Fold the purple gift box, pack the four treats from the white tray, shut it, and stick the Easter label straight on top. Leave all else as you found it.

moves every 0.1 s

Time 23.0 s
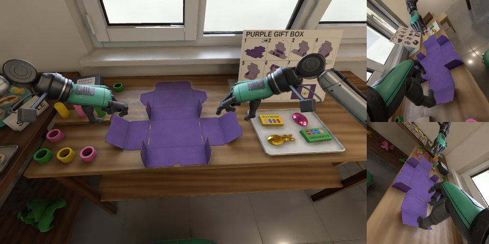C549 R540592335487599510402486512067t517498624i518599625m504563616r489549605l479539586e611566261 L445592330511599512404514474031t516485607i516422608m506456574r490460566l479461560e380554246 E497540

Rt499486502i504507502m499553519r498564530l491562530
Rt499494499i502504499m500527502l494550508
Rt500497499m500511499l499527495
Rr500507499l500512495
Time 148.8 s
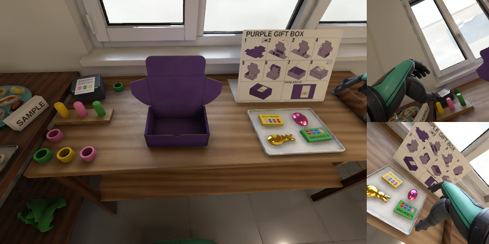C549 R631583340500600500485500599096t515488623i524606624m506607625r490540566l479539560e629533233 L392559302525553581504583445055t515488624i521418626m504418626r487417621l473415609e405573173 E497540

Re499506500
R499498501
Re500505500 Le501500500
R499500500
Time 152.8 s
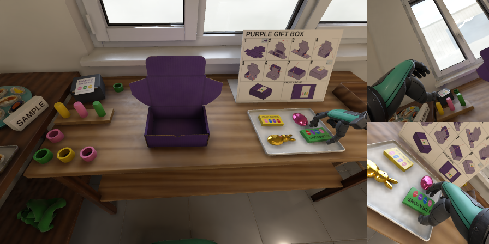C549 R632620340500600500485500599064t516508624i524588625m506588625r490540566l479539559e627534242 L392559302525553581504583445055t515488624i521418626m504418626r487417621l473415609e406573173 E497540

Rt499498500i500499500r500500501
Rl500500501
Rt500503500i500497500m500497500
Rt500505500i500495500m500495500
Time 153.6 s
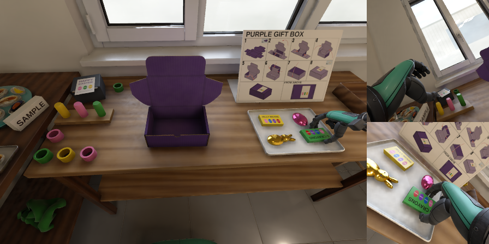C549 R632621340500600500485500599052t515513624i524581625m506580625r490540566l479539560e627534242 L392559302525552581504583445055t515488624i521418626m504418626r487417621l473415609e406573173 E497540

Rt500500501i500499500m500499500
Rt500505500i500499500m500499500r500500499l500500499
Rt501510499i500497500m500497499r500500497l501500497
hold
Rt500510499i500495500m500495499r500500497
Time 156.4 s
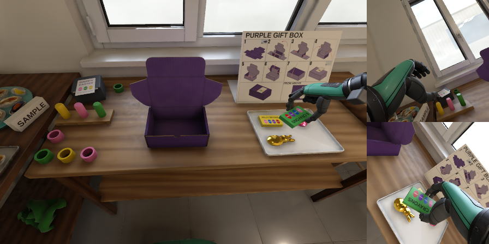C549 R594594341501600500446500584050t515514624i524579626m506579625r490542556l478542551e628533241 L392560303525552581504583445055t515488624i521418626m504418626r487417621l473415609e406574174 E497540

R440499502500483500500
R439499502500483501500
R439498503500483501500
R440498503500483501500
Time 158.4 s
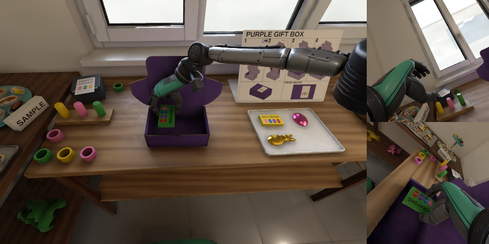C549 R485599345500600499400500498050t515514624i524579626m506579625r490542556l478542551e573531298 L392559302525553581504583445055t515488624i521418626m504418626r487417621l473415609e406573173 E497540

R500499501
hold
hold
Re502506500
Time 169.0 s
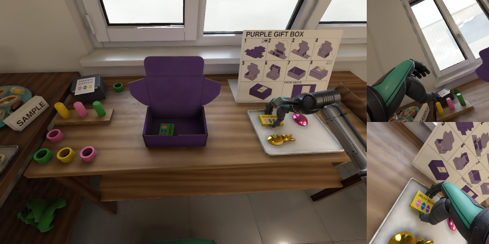C549 R590621357500600500499500600047t516515624i524578626m506578625r490540560l479540555e603583250 L392559302525552581504583445055t515488624i521418626m504418626r487417621l473415609e406573173 E497540

R500493500
R500483500
R499468500500497500500r500501498l500501498
R497455499500490500500
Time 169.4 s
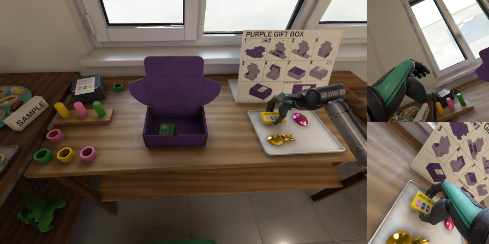C549 R590614357500600500498500600047t515515624i524578626m506578625r491540558l479540553e604582251 L392559302525553581504583445055t515488624i521418626m504418626r487417621l473415609e406573173 E497540

R491449496500483500500
R479452492499478500500r499501499l500501499
R466464488499475500500
R455478485500474500500
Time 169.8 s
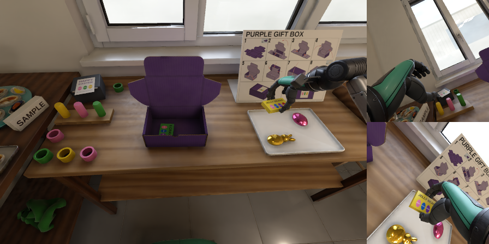C549 R583596355500600500471500596047t515515624i524578626m506578625r490541556l478542551e608576255 L392559302525552581504583445055t515488624i521418626m504418626r487417621l473415609e406573173 E497540

R449491482500474500500r500502500
R447497481499475500500
R446499481499475500500
R446499482500474501500
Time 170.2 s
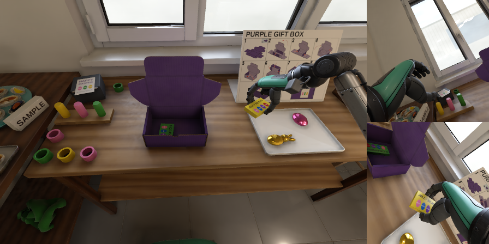C549 R562593347501600500439500579047t515515624i524578626m506578625r490543556l478542551e605577257 L392559302525552581504583445055t515488624i521418626m504418626r487417621l473415609e406573173 E497540

R446499483500474501500
R446498484499475501500
R446499486499475500500
R445500490500475500500
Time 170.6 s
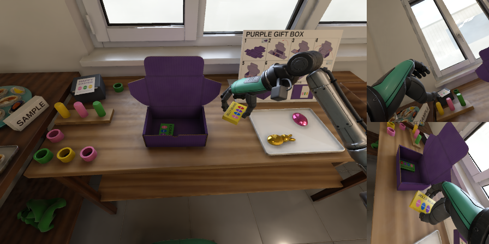C549 R540593340501600500415501553047t515515624i524578626m506578625r490543556l478542551e599579264 L392559302525553581504583445055t515488624i521418626m504418626r487417621l473415609e406573173 E497540

R445500495500474501500
R444500499499474501500
R446502502499475500500
R451504504500475500500
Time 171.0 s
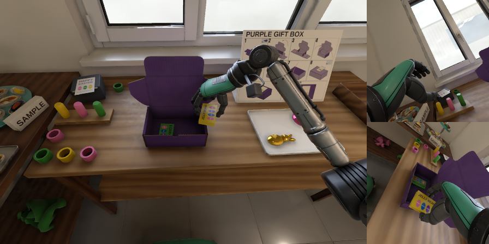C549 R518593339501600500402501519047t515515624i524578626m506578625r490543556l478542551e586578276 L392559302525553581504583445055t515488624i521418626m504418626r487417621l473415609e406573173 E497540

R460509505500480501500
R471516505500488501500
R482517503
R492509502501499500500
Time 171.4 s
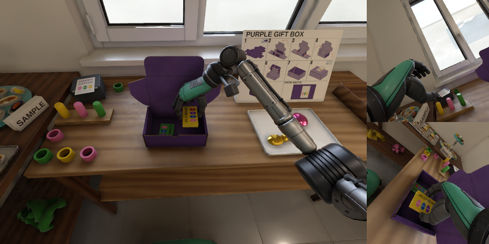C549 R505599341500600499400500499047t515515624i524578626m506578625r490543556l478542551e575577281 L393559302525553581504583445055t515488624i521418626m504418626r487417621l473415609e406573173 E497540

hold
hold
hold
R501512501
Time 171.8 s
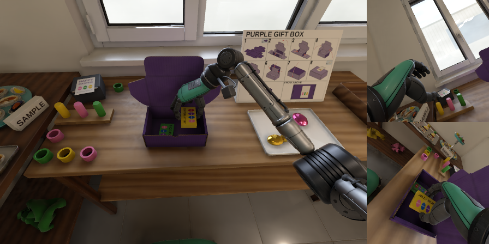C549 R504599341500600500400500499047t515515624i524578626m506578625r490543556l478542551e575577282 L392559302525553581504583445055t515488624i521418626m504418626r487417621l473415609e406573173 E497540

R501526501
R501536501500499500500
R500536501
R500533500500499500500
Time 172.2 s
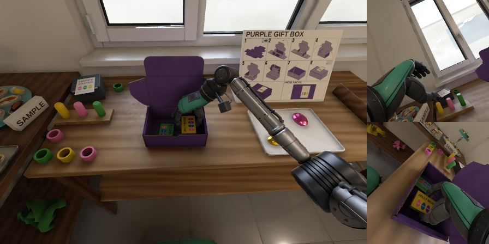C549 R504613342500600500400500498047t515515624i524578626m506578625r490543556l478542551e575581279 L392559302525553581504583445055t515488624i521418626m504418626r487417621l473415609e406573173 E497540

R500527499
R500519500
R501513500t500506499i500496499m500496499
R500506500t500502500i500499500m500499500
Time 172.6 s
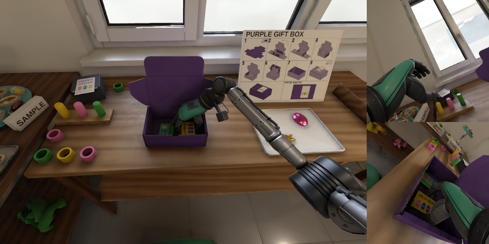C549 R504621341500600500400500497048t515514624i524577625m506577625r490543556l478542551e574583277 L392559302525552581504583445055t515488624i521418626m504418626r487417621l473415609e406573173 E497540

Rt500499500i500501500m500501500
Rt500499500i500502500m500502500
Rt500499500i500502500m500503500
Rt500498500i500503500m500503500
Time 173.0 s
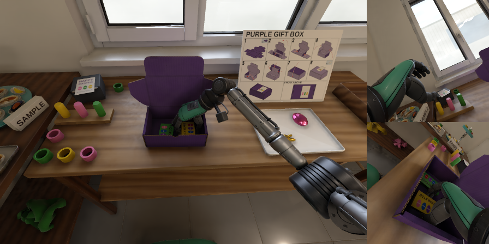C549 R504621341500600500400500497052t515513624i524579625m506580625r490543556l478542551e574583277 L392559302525553581504583445055t515488624i521418626m504418626r487417621l473415609e406573173 E497540

Rt500497500i500504500m500504500
Rr500499502l500499501
Rr500498503l500499503
hold
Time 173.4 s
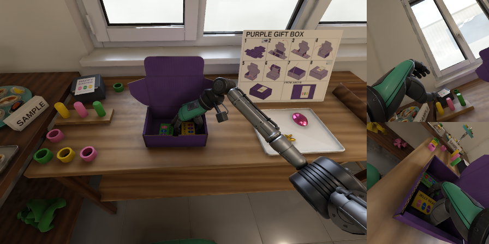C549 R504621341500600500400500497057t515510624i524583625m506583625r490542558l478541553e574583277 L392559302525552581504583445055t515488624i521418626m504418626r487417621l473415609e406573173 E497540

hold
Rr500500501
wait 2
R500485500t500499500
R500471500t500496500i500503500m500503500r500500501l501500501
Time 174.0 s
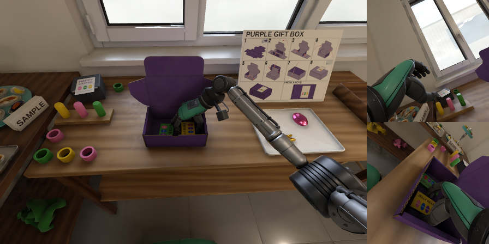C549 R504617341500600500400500497058t515510624i524583625m506583625r490541560l478541554e574583277 L392559302525553581504583445055t515488624i521418626m504418626r487417621l473415609e406573173 E497540

R501460499r500500502l500500502
R504460498500501500500t500498500
R513456497500507500500r500500502
R524456496500514500500r500500502l500500502
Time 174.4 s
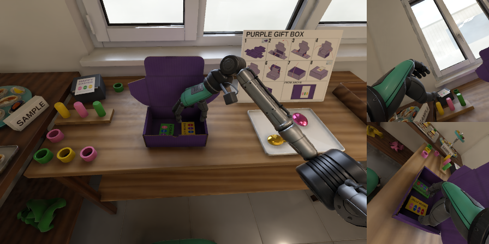C549 R508601341500600501400500504063t515507624i524586625m507586625r490541562l478541556e577579279 L393559302525552581504583445055t515488624i521418626m504418626r487417621l473415609e406573173 E497540

R539466494500519500500
R549480493499521500500r500500502
R555492493499523500500r500500502l500500501
R557497494500523500500e536503467
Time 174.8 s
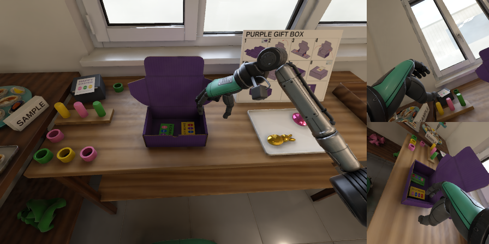C549 R527593338500600500406500534064t515507624i524586625m507586625r490541564l478541558e591579272 L392559302525552581504583445055t515488624i521418626m504418626r487417621l473415609e406573173 E497540

R557500493500522500500r500499501e534502464
R557500492500522500500r500499501l501498502e532499464
R557501492499523500500r500499501
R556502492500523500500l501499501
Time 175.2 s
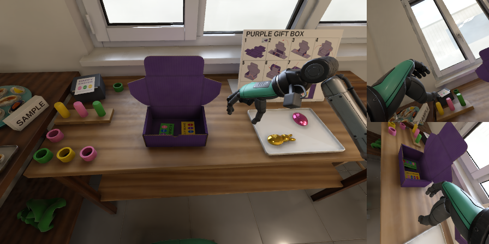C549 R550593336499600500421499562064t515507624i524586625m507586625r490540566l479539560e604579256 L392559302525552581504583445055t515488624i521418626m504418626r487417621l473415609e406573173 E497540

R556502492500522499500
R556502491500522499500
R556503491499522500500
R555505491500523500500e507500466
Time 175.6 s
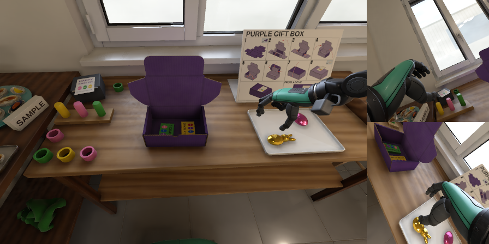C549 R573594332499600500444499583064t515507624i524586625m507586625r490540566l479539559e613576241 L392559302525552581504583445055t515488624i521418626m504418626r487417621l473415609e406573173 E497540

R549510492500523499500
R541515494500523499500
R528521496499522500500
R516523498499521500500
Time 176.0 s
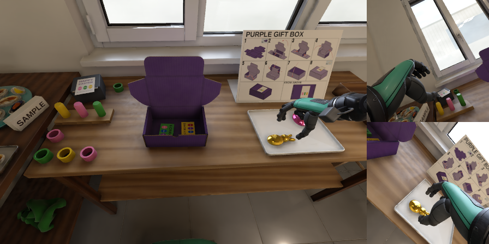C549 R588601330499600500473500596064t515507624i524586625m506586625r490540566l479539559e613579230 L392559302525552581504583445055t515488624i521418626m504418626r487417621l473415609e406573173 E497540

R507516499500514499500
R502507500
hold
R499500500
hold
